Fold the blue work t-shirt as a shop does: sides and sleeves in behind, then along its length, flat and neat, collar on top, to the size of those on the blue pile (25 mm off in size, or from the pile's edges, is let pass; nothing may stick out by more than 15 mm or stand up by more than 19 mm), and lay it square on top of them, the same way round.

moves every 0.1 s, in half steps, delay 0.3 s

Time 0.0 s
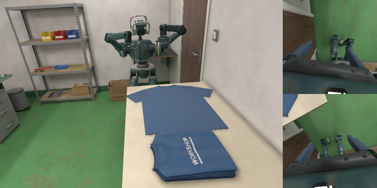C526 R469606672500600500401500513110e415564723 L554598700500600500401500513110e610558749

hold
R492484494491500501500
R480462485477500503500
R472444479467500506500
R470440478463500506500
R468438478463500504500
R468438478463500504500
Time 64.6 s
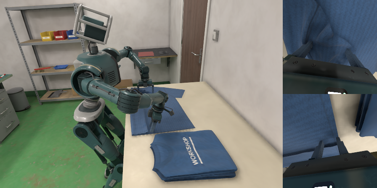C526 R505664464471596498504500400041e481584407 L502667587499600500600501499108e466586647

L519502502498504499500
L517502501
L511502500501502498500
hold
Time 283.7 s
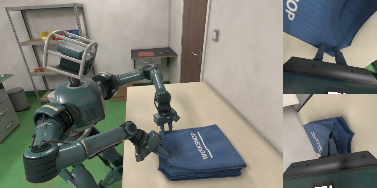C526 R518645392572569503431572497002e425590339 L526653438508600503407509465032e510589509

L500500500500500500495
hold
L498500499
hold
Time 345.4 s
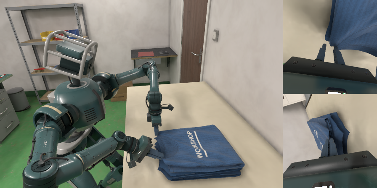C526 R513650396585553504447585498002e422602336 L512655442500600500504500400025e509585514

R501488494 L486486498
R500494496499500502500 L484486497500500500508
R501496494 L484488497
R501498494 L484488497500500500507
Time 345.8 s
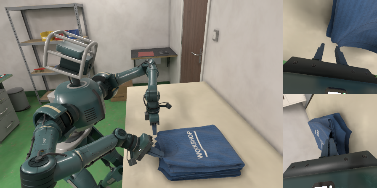C526 R514647395583555504445583498002e422598336 L509652442500600500504500400035e509583515

R501500494 L485488496
R501500494 L485488496
R501502494 L490492498
R500502496
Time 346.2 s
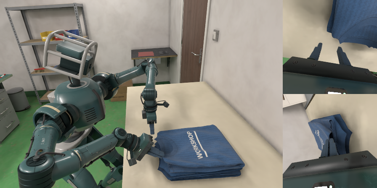C526 R514646394583556504444583497002e421598336 L505649441501600500504500400050e508581514

R499506497
R499508497501500498500 L500500500
R499510497
R498512499500500496500
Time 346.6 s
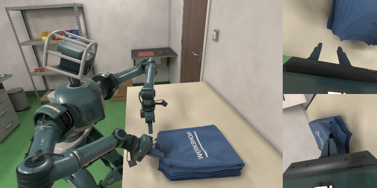C526 R514647393583556503444583497002e420598336 L504647440501600500504500400050e508580514

R500512500 L500498500
R500514500 L498498499
R500512500501500498500
R498512499
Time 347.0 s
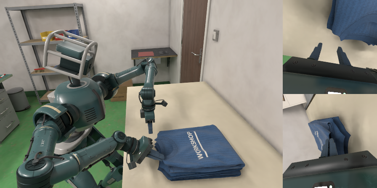C526 R513649392584554504446584497002e420600335 L504647440500600500504500400050e508580514

R500506500501500498500
R500502500
hold
hold
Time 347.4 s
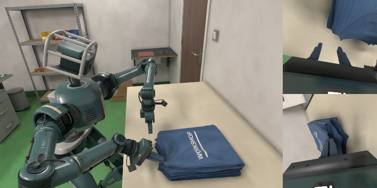C526 R513651392585553504447585498002e420602335 L503647440500600500504500400050e508580514

hold
R502498501500500500510
R503498499500500500508
R504496500
R503496499500500500506
R502496501
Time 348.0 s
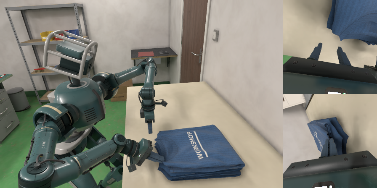C526 R514651392585553504447585498007e420602335 L503647440500600500504500400050e508580514

R500496500500500500507
R496496500
R492494499498500499503
R489496500
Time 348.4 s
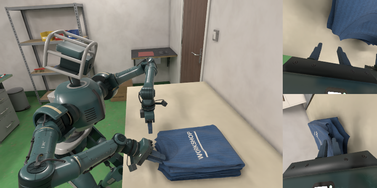C526 R514651392585553504447585498019e420602335 L503647440500600500504500400050e508580514

R487496499500500500504
R487496499
R487494499500500500504
R487494499
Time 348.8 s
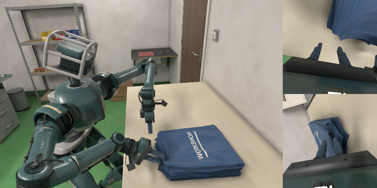C526 R512650392585553504447585497026e419602335 L503647440500600500504500400050e508580514

R488492497499500502500e488488497
R489488495498494510500e484470497
R489484495498486521503
R490478493498482525500
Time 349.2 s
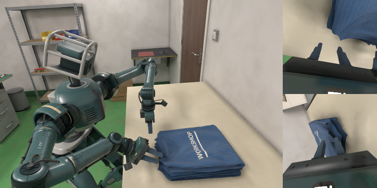C526 R510649392585553504447585497031e416602334 L503647440500600500504500400050e508580514

R490476493498480525500
R490478493495480526500 L500498500
R494478493495480526503 L502496501
R500480496492478518500 L506492501
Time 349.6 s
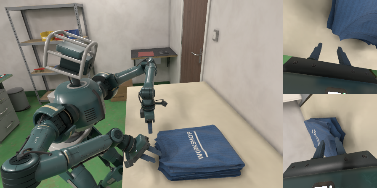C526 R507645390576564510437577490034e413594334 L503647440500600500504500400050e508580514

R503484497486474512500 L508490501499500497500
R505488498483472508500 L509488499500500496500
R510488498482472507500 L511486500501500494500
R512490498482472507500e519484510 L511486500501500494500
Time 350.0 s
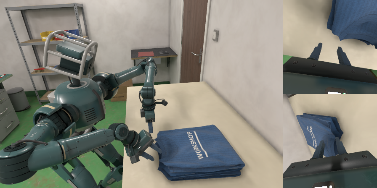C526 R507640389562576518429565473037e412585336 L504646440501600500504500400050e507579514

R510490498482472507504e519484510 L511486500500500496500
R510490498482472507500e519488510 L511486500500500496500
R511490496482472506500e519492510 L511484500500500496500
R511490496484472506500 L511484500501500494500
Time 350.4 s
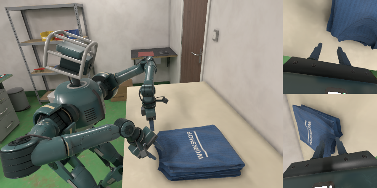C526 R509638389556581519432558454037e415583338 L506643440505600500504500400050e507578514

R511490496483472508500 L511484500
R512490497482472507500 L511486500500500496500
R512490497482472507503 L511486500500500496500
R511488496482472506500 L511484500501500494500
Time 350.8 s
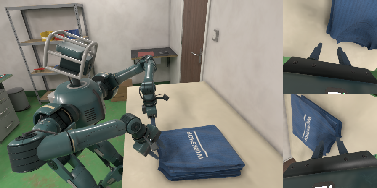C526 R511636388548586520441548435041e419581340 L509640441508600500504500400050e506576514

R511488496482472506504 L511484500
R511490494482472507500 L511486500500500496500
R511490496482472507500 L511486500500500496500
R511490494482474507500 L511486500501500494500
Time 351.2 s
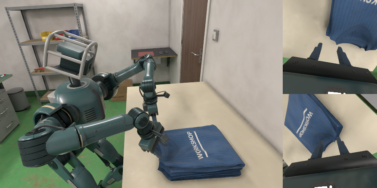C526 R513634387540590517454536418045e424580342 L511637441512599500504500400050e505575515

R511488494483474508503 L511484500e494486499
R511488494483472508500 L511484500500500496500
R511488494482472506500 L511484500500498496500
R511488494482472506500 L511486500501500494500
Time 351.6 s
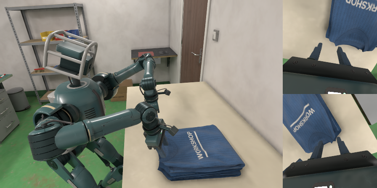C526 R515631386532594512470522407048e429578346 L513634441515599501504500400050e505574515

R511488494482472507500 L511486500501500494500
R511490494482472507500e522486525 L511486500
R511490494484476506503 L511486500502500496500
R508492497489484504500 L506490501
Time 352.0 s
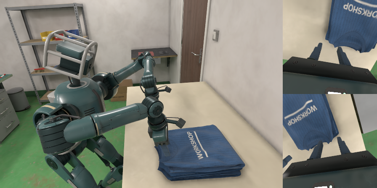C526 R518629385525597507489510401048e434577350 L515631441519598501504500400050e503571515

hold
hold
hold
hold
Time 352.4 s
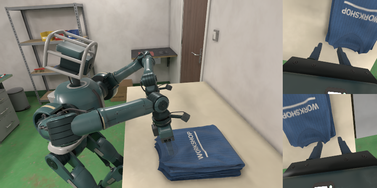C526 R520627384521598501504500400051e439575354 L517628441521598501504501400050e503570515

hold
R496512505501500503497 L496508500499500502497
R491524511499500506500 L491514501499500506494
R489530515499500508500 L489516500499500508500
R489528515499500508500 L489514500499500508500
R489528515501500509500 L487514499501500509500
R489530515501500509500 L487516499501500509495
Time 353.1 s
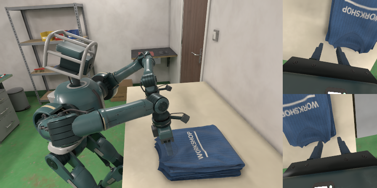C526 R519629385519598501504500400048e439576354 L516630441519598501504500400044e503571515

R490530513501500509500 L487516499501500509500
R490528513499500508496 L488516502499500508497
R490528513499500508500 L488514502499500508500
R489530515499500508500 L488516502499500508497
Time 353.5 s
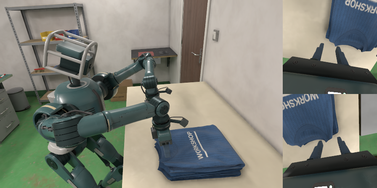C526 R516635388513599501504500400048e442577355 L514633441513599501504500400039e504573515

R489530515501500507500 L487516499501500509500
R489528515501500507500 L487516499501500509497
R489528515501500509500 L487514499501500509500
R492526514499500508497e513506510 L489514500499500508500
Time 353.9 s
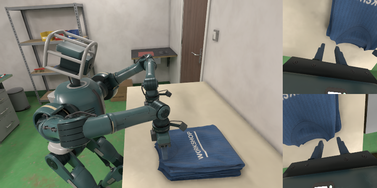C526 R514641391507600500504499400044e444579356 L511636441507600500504500400033e506575515

R496516509500500504497e508500508 L494508499
R498506504 L497504501
hold
hold
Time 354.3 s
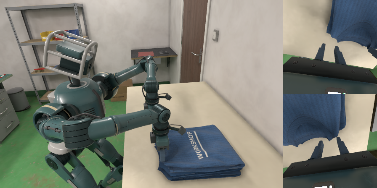C526 R512647394501600500504500400042e446581358 L509639441501600500505500400030e507578515

hold
hold
R498510499
R497518501
R495524502
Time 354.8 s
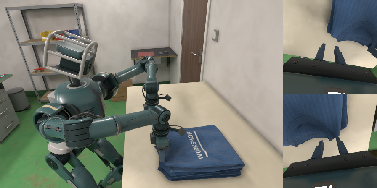C526 R512648395501600500504500400041e447581358 L508640441500600500504500400030e507578515

R497522503
R497518501
R500512500
R500510500
